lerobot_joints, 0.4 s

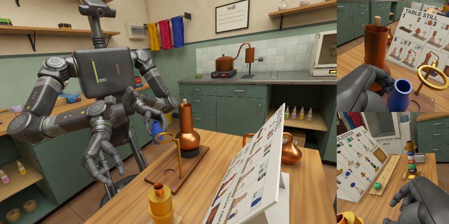R joints 47 29 -58 97 -2 -84 136, 609 -172 165, 68 29 -67, 38 -92 0, 12, tips 15 28 124, 15 67 125, 7 44 74, -10 40 66, -21 39 60. L joints 27 15 -61 120 -25 -107 130, 435 55 149, 64 -32 -70, -44 -90 0, 37, tips 16 -18 124, 23 -71 125, 6 -70 125, -10 -43 56, -22 -42 51. Torso joints 341. Base. Camera 992 -218 446, -81 49 -33, 55 83 -11
{"right_j1.pos": 47.3, "right_j2.pos": 29.0, "right_j3.pos": -58.3, "right_j4.pos": 96.6, "right_j5.pos": -2.1, "right_j6.pos": -84.1, "right_j7.pos": 136.2, "right_grip.pos": 13, "right_thumb_x.pos": 15.0, "right_thumb_y.pos": 27.6, "right_thumb_z.pos": 124.1, "right_index_x.pos": 14.9, "right_index_y.pos": 66.6, "right_index_z.pos": 125.5, "right_middle_x.pos": 6.6, "right_middle_y.pos": 43.6, "right_middle_z.pos": 73.7, "right_ring_x.pos": -9.8, "right_ring_y.pos": 39.9, "right_ring_z.pos": 66.0, "right_little_x.pos": -21.4, "right_little_y.pos": 38.9, "right_little_z.pos": 59.7, "left_j1.pos": 27.5, "left_j2.pos": 15.4, "left_j3.pos": -61.2, "left_j4.pos": 119.8, "left_j5.pos": -25.4, "left_j6.pos": -107.4, "left_j7.pos": 129.8, "left_grip.pos": 39, "left_thumb_x.pos": 15.6, "left_thumb_y.pos": -18.4, "left_thumb_z.pos": 124.4, "left_index_x.pos": 23.5, "left_index_y.pos": -71.2, "left_index_z.pos": 125.3, "left_middle_x.pos": 6.3, "left_middle_y.pos": -70.0, "left_middle_z.pos": 125.1, "left_ring_x.pos": -9.8, "left_ring_y.pos": -42.7, "left_ring_z.pos": 55.7, "left_little_x.pos": -22.1, "left_little_y.pos": -42.3, "left_little_z.pos": 50.5, "t1.pos": 340.8, "forward.pos": 0.0, "left.pos": 0.0, "turn_left.pos": 0.0}

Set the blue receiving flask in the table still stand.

{"right_j1.pos": 47.3, "right_j2.pos": 29.0, "right_j3.pos": -58.3, "right_j4.pos": 96.6, "right_j5.pos": -2.1, "right_j6.pos": -84.0, "right_j7.pos": 136.2, "right_grip.pos": 13, "right_thumb_x.pos": 14.9, "right_thumb_y.pos": 27.3, "right_thumb_z.pos": 124.9, "right_index_x.pos": 15.6, "right_index_y.pos": 66.4, "right_index_z.pos": 125.7, "right_middle_x.pos": 6.5, "right_middle_y.pos": 43.7, "right_middle_z.pos": 73.9, "right_ring_x.pos": -9.9, "right_ring_y.pos": 40.1, "right_ring_z.pos": 65.4, "right_little_x.pos": -20.7, "right_little_y.pos": 39.1, "right_little_z.pos": 59.4, "left_j1.pos": 29.1, "left_j2.pos": 2.3, "left_j3.pos": -59.4, "left_j4.pos": 90.0, "left_j5.pos": -31.5, "left_j6.pos": -103.7, "left_j7.pos": 143.7, "left_grip.pos": 24, "left_thumb_x.pos": 16.5, "left_thumb_y.pos": -33.4, "left_thumb_z.pos": 122.3, "left_index_x.pos": 22.7, "left_index_y.pos": -63.9, "left_index_z.pos": 123.3, "left_middle_x.pos": 6.1, "left_middle_y.pos": -61.9, "left_middle_z.pos": 122.5, "left_ring_x.pos": -9.9, "left_ring_y.pos": -42.8, "left_ring_z.pos": 55.5, "left_little_x.pos": -21.8, "left_little_y.pos": -42.3, "left_little_z.pos": 50.5, "t1.pos": 341.0, "forward.pos": 0.0, "left.pos": 0.0, "turn_left.pos": 0.0}
